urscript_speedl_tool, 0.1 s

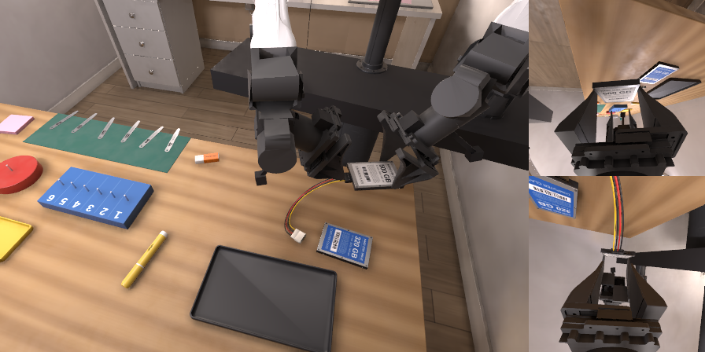R 136 418 384, 87 50 3, -4 0 100, 45. L 256 440 391, -60 80 -3, 6 1 -100, 69. Camera 530, -1 75 66, 100 2 0

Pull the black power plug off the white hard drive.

speedl(in_tool([0.038, 0.004, 0.092, 0.00, 0.00, 0.00]), a=5) # right
rq_move(114) # right
speedl(in_tool([0.000, 0.000, 0.000, 0.00, 0.00, 0.00]), a=5) # left
rq_move(54) # left
